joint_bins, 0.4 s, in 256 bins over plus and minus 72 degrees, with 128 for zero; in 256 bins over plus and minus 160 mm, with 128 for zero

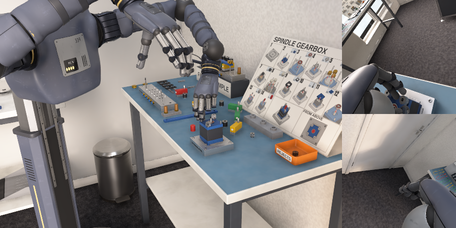R joints 100 43 -67 102 -108 98 -126, 559 -183 384, 0 0 -100, 100 0 0, 96, tips 15 -12 123, 21 106 124, 4 106 125, -13 107 122, -28 104 102. L joints 103 58 -121 108 120 -42 -50, 467 193 112, -1 1 -100, -17 99 1, 18, tips 15 -30 124, 24 -63 126, 6 -63 125, -10 -41 65, -22 -39 59. Torso joints 743. Base. Camera 939 -806 575, -47 80 -38, 87 49 -5

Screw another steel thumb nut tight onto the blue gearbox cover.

127 128 128 129 128 128 129 255 128 128 128 128 128 128 128 128 128 128 128 128 128 128 128 140 131 112 146 67 147 222 47 128 128 128 128 128 128 128 128 128 128 129 129 128 128 128 131 128 128 128
